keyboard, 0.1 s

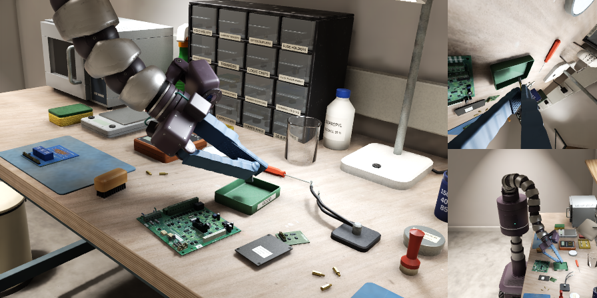R 72 330 742, 81 58 2, 26 -40 88, 0. Camera 394, 2 37 93, 100 -5 0

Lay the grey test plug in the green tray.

> d2 f8 w1 x1
